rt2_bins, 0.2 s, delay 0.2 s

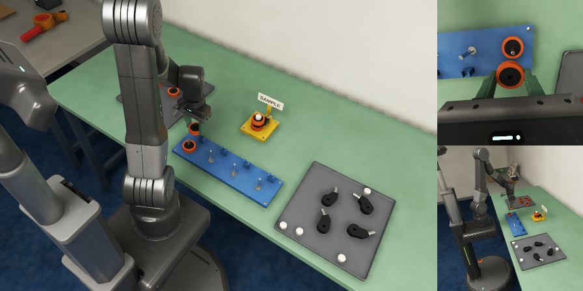R 379 90 106, 0 0 -100, 2 100 0, 47. Base. Camera -233 -420 982, 52 35 -78, 57 -82 1

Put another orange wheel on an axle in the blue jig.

0 118 103 127 128 128 128 171 128 128 128
